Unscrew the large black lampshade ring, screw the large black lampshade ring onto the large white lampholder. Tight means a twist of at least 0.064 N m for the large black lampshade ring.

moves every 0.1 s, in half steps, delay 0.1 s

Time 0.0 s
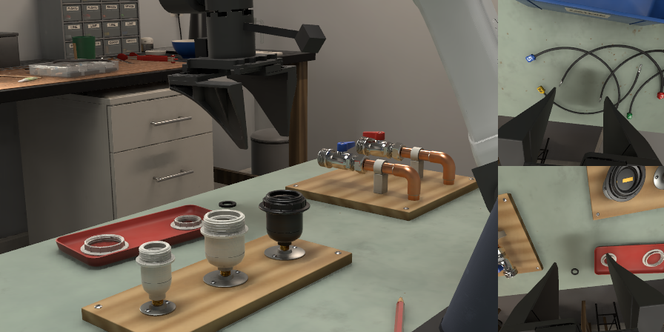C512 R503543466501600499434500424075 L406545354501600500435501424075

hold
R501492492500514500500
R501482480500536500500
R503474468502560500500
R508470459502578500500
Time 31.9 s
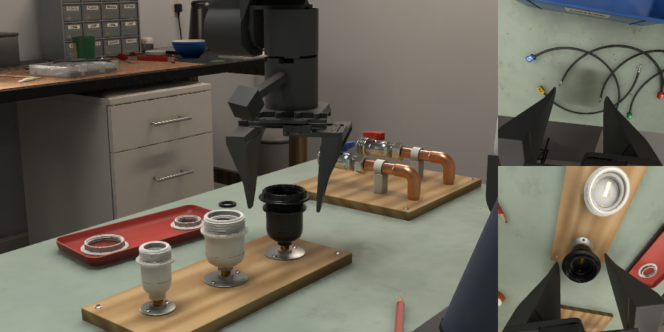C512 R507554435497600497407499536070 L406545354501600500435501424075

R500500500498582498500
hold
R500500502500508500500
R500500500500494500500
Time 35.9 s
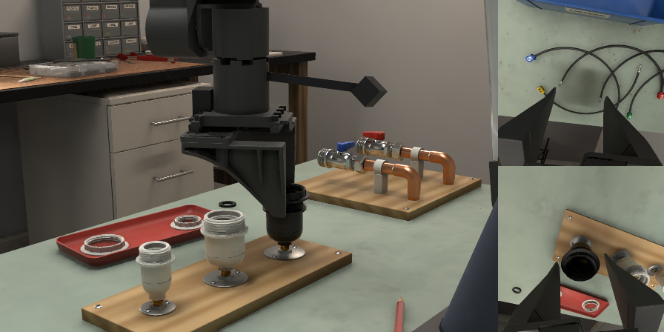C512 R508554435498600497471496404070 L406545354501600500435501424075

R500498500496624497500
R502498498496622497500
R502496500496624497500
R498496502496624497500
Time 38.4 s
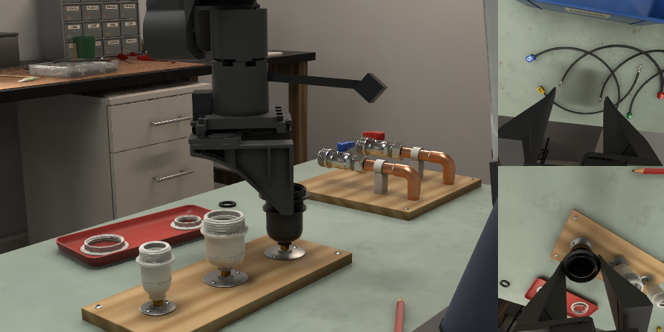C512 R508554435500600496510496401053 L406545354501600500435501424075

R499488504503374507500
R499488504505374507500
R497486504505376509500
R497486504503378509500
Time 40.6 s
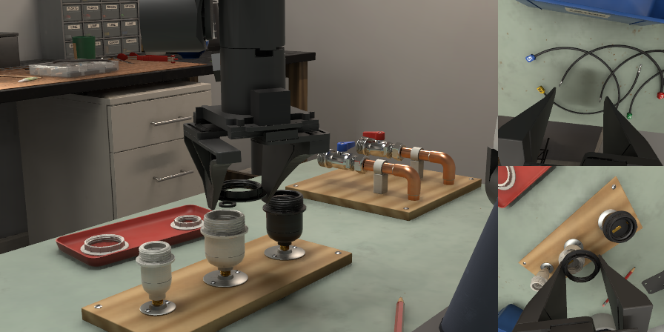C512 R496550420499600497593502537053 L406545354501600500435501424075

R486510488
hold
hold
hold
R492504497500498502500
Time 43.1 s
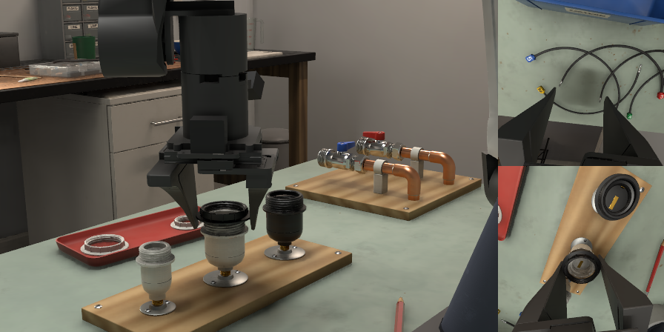C512 R493555418499600497598500479053 L406545354501600500435501424075

R497506493498632498500
R497506493498632498500
R495506491496628497500
R495506491496628497500
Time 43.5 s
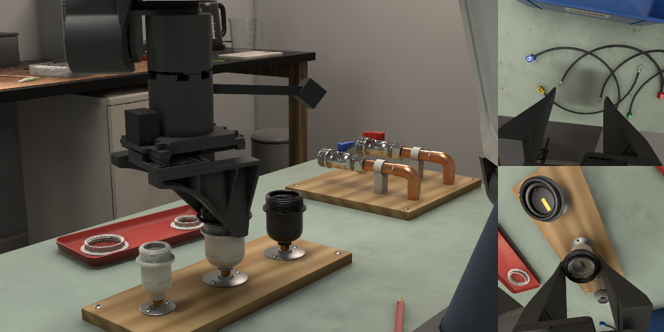C512 R494554418498600498544499410053 L406545354501600500435501424075

R495506493496630497500
R495506493496630497500
R495506493495630495500
R495506493495630495500
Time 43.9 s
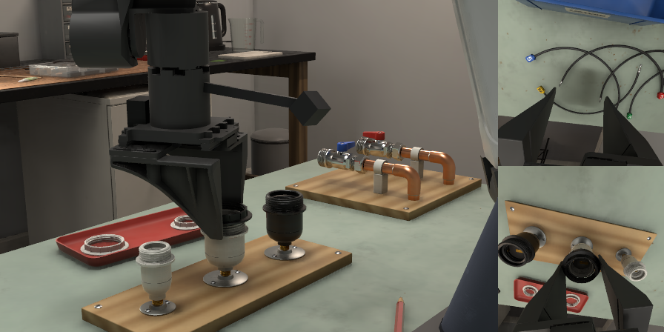C512 R493554417498600498458497409053 L406545354501600500435501424075

R493506495495632495500
R493506495494632497500
R491506495496630497500
R490506496496630499500
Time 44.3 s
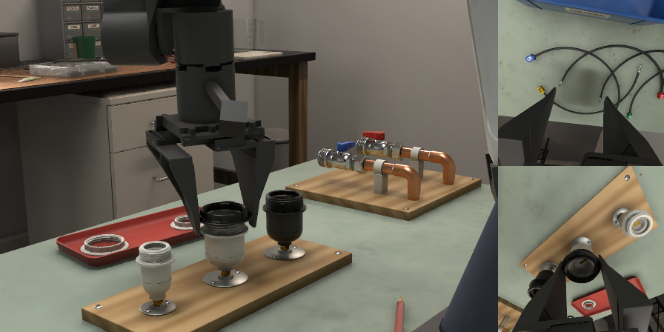C512 R493554417499600498403498477053 L406545354501600500435501424075

R490504496496624499500
R492504497496602499500
R492504501496568501500
R492504501498536502500
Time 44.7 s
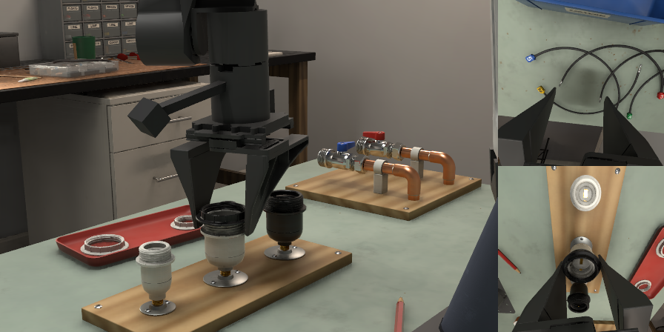C512 R492554417500600497414501551053 L406545354501600500435501424075

hold
hold
R496502501499482504517
R496500501501458506500
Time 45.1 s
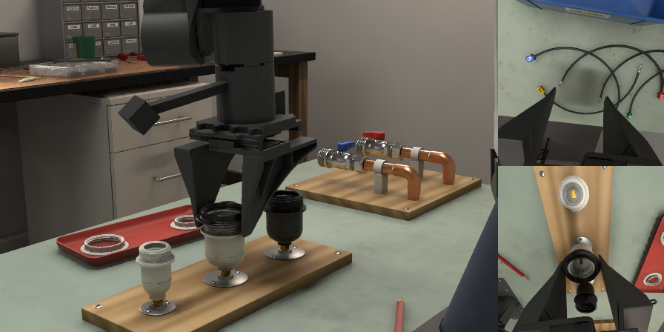C512 R492554417500600497418502558053 L406545354501600500435501424075

R496500499501422506500
R494500501501392506500
R495500503501376506500
R498500502501372506500
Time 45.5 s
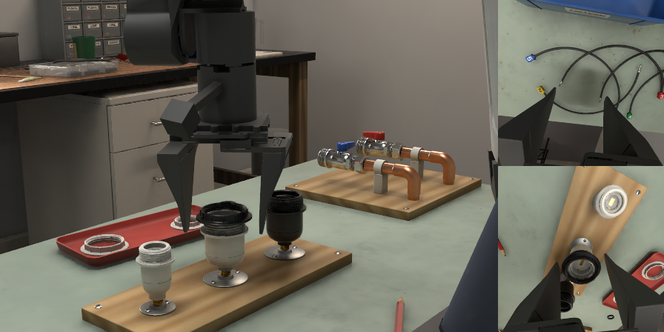C512 R492554417499600497400499503070 L406545354501600500435501424075

R500502502501370504500
R500502498501370504500
R501502496501372504500
R502502498501370504500
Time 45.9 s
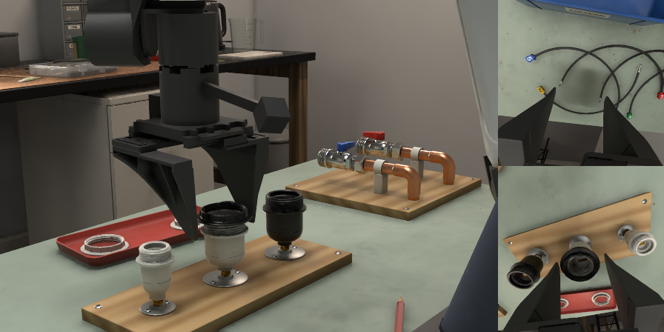C512 R492554417498600496435496424070 L406545354501600500435501424075

R502504498502368502500
R500504498502370502500
R500502498501370504500
R502500498502372502500
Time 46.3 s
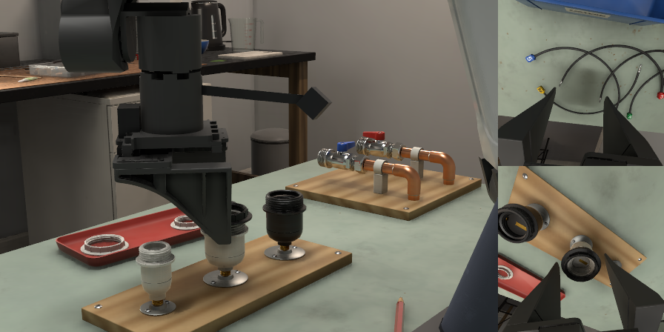C512 R492555417498600496519497402070 L406545354501600500435501424075

R504500501502370502500
R502498498501370504500
R502496500501370506500
R500496500501370506500
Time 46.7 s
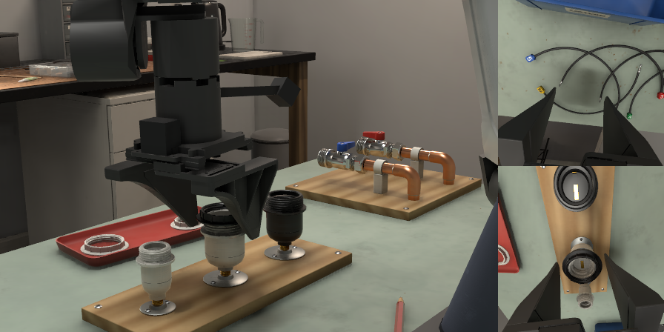C512 R493555417500600496589498454070 L406545354501600500435501424075

R498498500501372506500
R496500497501380506480
R498500498499418504500
hold
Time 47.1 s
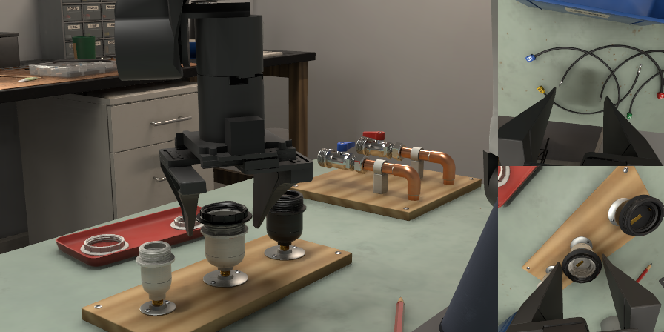C512 R493555417500600496594501535054 L406545354501600500435501424075

R494498499499492504500
R494498499499506504500
R494498499500548502496
R496498501500596500500
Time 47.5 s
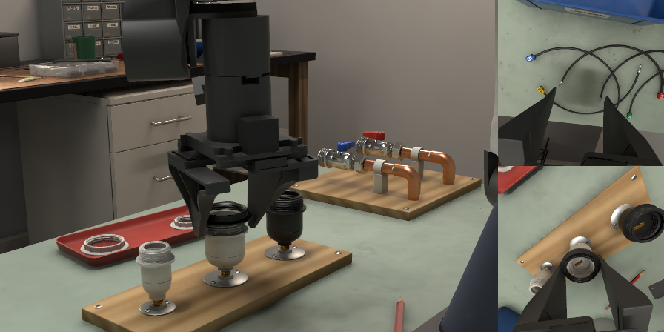C512 R493555417501600496592501538053 L406545354501600500435501424075

R496498501498626498500
R496498501498630498500
R496498499500632498500
R496498499500632498500
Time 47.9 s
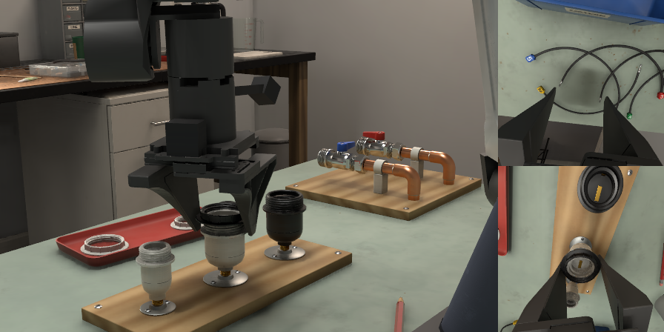C512 R493555417500600496591498458053 L406545354501600500435501424075

R496498497500632498500
R496498497498630498500
R496498497499630496500
R496496497499630496500
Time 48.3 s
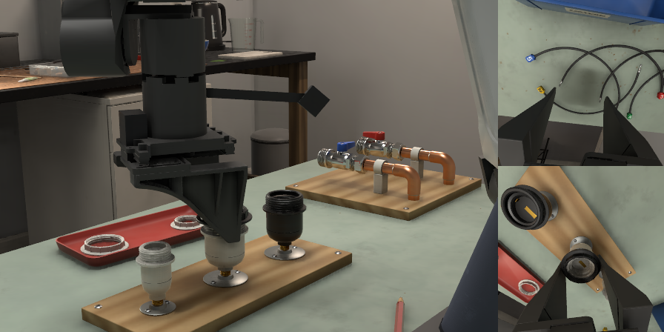C512 R493555417498600496523497403052 L406545354501600500435501424075

R496496497499630496500
R496496497497632495500
R497496495497630495500
R497496495499630496500
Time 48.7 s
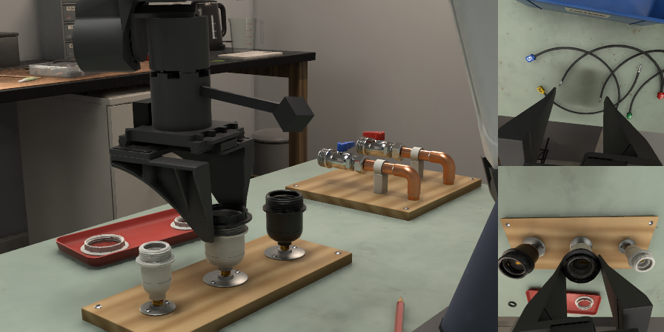C512 R493555418499600497439496421052 L406545354501600500435501424075

R497496495498632498500
R497496495496630497500
R497496495496630497500
R494496497496624497500
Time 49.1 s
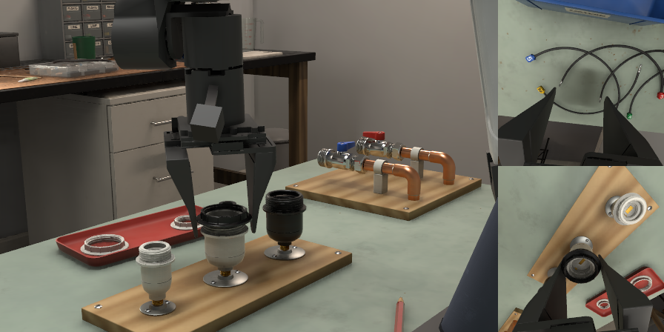C512 R493555418500600497400499498052 L406545354501600500435501424075

R494496497498600500500
R494496497498570502500
R494496499497538504500
R494496499499514504500
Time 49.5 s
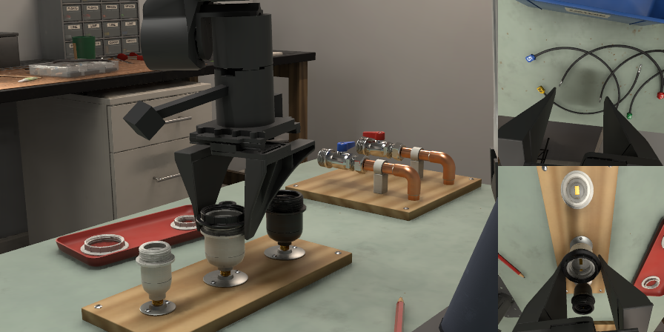C512 R493555418500600496418502557052 L406545354501600500435501424075

hold
hold
R492496497501480504517
R492496497501456506500
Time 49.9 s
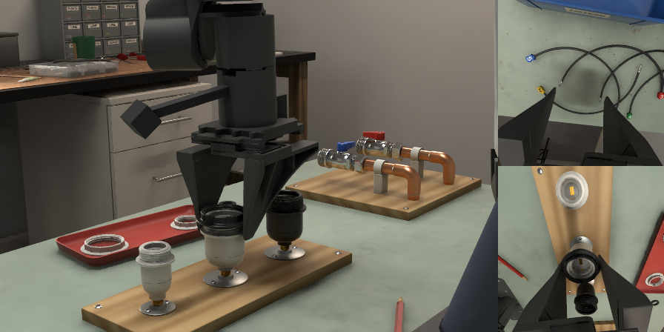C512 R493555418500600496419502558053 L406545354501600500435501424075

R492496497501420506500
R496498497501392506500
R498502500501374504500
R500502500501372504500
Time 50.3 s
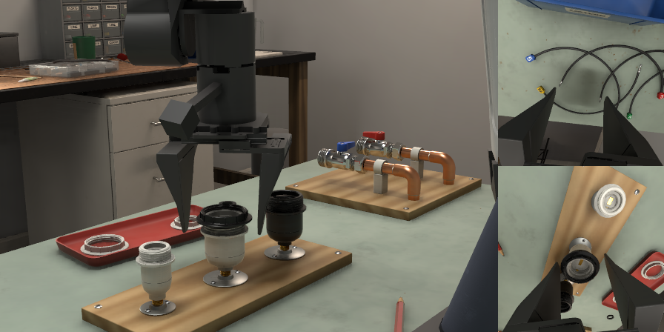C512 R492554417498600497400498503069 L406545354501600500435501424075

R500502500501370504500
R502500498501370504500
R502502498501372504500
R502502498501370504500
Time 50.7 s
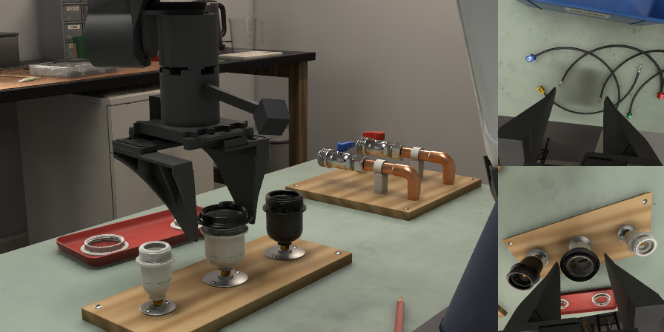C512 R492555417498600496435496424069 L406545354501600500435501424075

R502502500502370502500
R500500500502368502500
R500500498501370504500
R500502498501372504500
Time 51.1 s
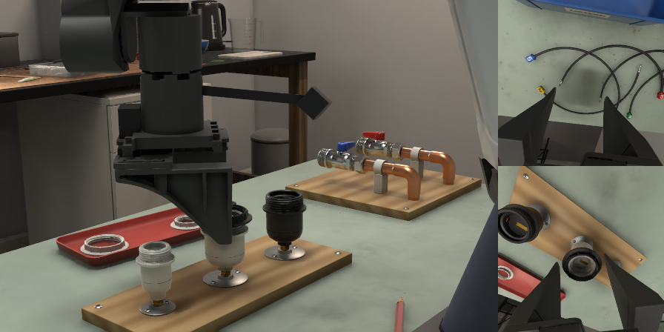C512 R493555417498600496519497402069 L406545354501600500435501424075

R504500499501370504500
R502498500501370504500
R498498500501372506500
R496498497501372506500
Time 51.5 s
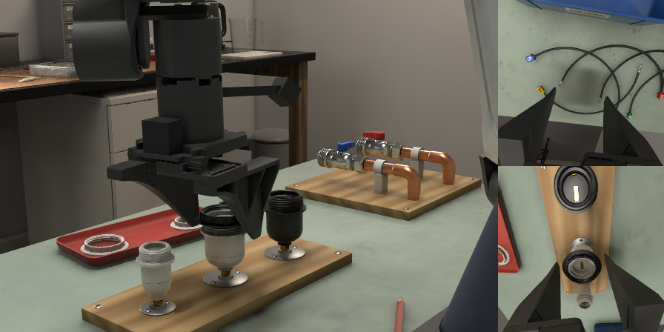C512 R493555418500600496588499453069 L406545354501600500435501424075

R496498497501368506500
R498498500501378506481
R498498498499420504500
R498498498500466502500
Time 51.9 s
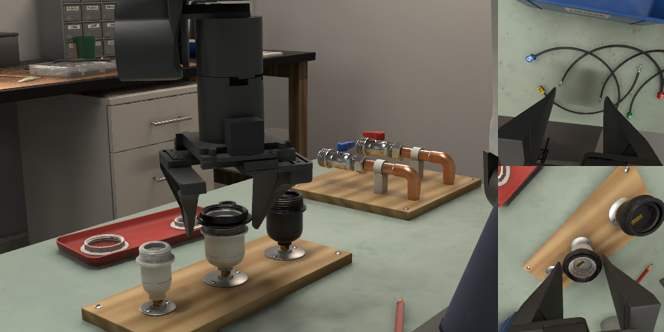C512 R493555418500600496594501535054 L406545354501600500435501424075

R494498499499492504496
hold
hold
R494498499500506502500
R494498499500548502500
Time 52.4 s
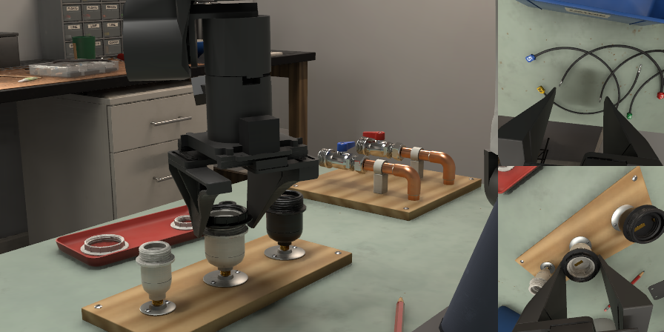C512 R493555418500600496591501541053 L406545354501600500435501424075

R496498501498596500500
R496498501498624498500
R496498499500630498500
R496498497500632498500
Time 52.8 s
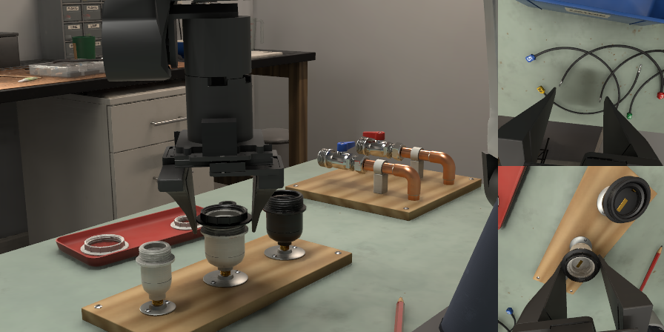C512 R493555418500600496600500490053 L406545354501600500435501424075

R496498497498632498500
R496500497498632498500
R496500497499632496500
R496500497499630496500
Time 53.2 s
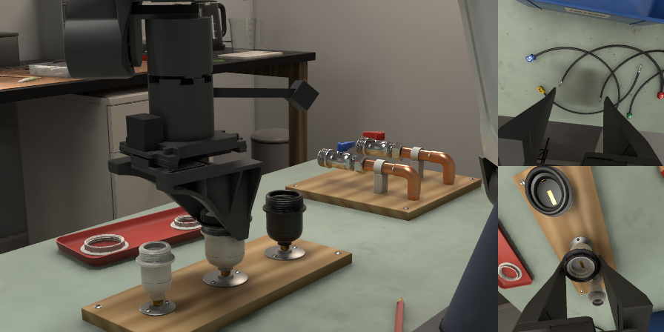C512 R493555418499600497554498416053 L406545354501600500435501424075

R496500497499630496500
R494498497496632497500
R497498495497628495500
R497500495497632495500
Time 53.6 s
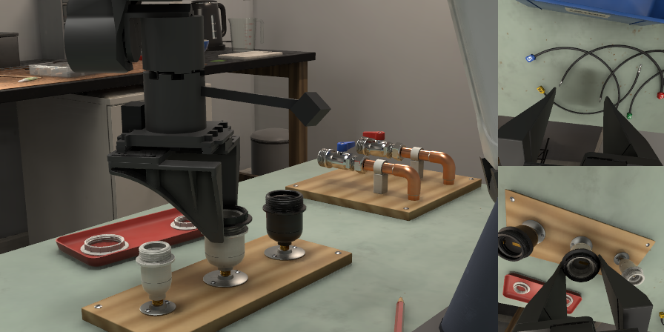C512 R493555418498600497479497402053 L406545354501600500435501424075

R497500495496630497500
R497500495496628497500
R496500497497630495500
R496500497497630495500
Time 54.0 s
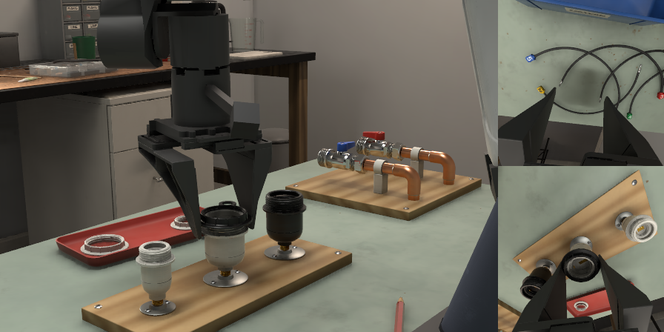C512 R492555418498600497406498466053 L406545354501600500435501424075

R496500497496624497500
R497500495498600500500
R497498495498566500500
R496498497498536502500
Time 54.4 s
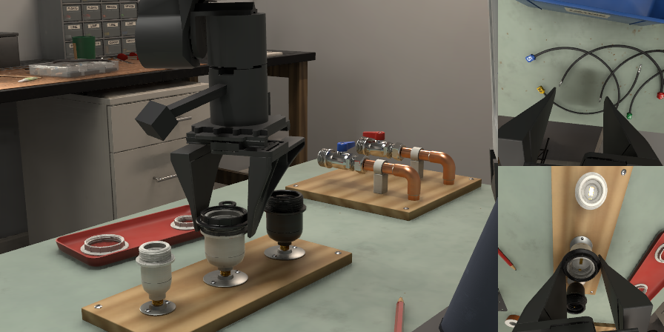C512 R493555418499600497411501545053 L406545354501600500435501424075

hold
hold
R496500499499482504517
R496500497501458504500
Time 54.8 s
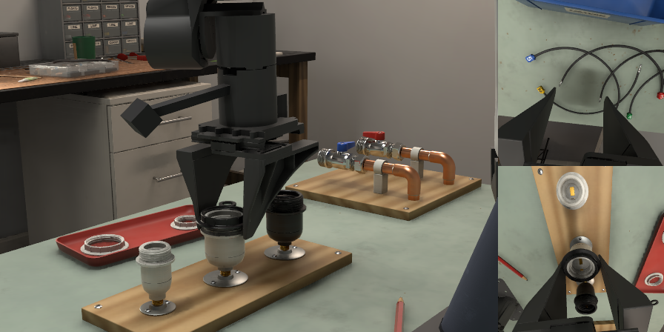C512 R493555418499600496419502559053 L406545354501600500435501424075

R497500495501418504500
R496502499501392504500
R496502497501372504500
R500502500501370504500
